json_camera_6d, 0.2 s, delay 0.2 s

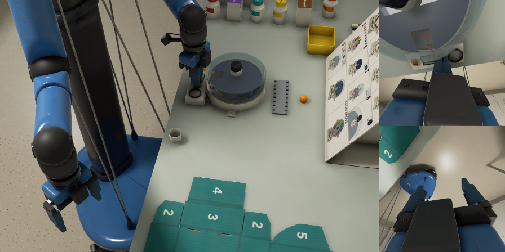R -248 186 1150, 5 66 75, -66 59 -47, 94. L 22 -138 1547, 6 67 74, -55 64 -53, 3. Base. Camera 1113, -5 -66 -75
{"right": {"position": [-0.248, 0.186, 1.150], "rotation": [0.752, 0.464, -0.468, -0.657, 0.586, -0.475], "gripper": 0.094}, "left": {"position": [0.022, -0.138, 1.547], "rotation": [0.832, 0.378, -0.405, -0.551, 0.641, -0.534], "gripper": 0.003}, "base": [0.000, 0.000, 0.000]}

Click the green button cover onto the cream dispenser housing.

{"right": {"position": [-0.246, 0.187, 1.150], "rotation": [0.752, 0.465, -0.467, -0.657, 0.586, -0.475], "gripper": 0.094}, "left": {"position": [0.022, -0.142, 1.544], "rotation": [0.833, 0.386, -0.396, -0.551, 0.645, -0.530], "gripper": 0.007}, "base": [0.000, 0.000, 0.000]}
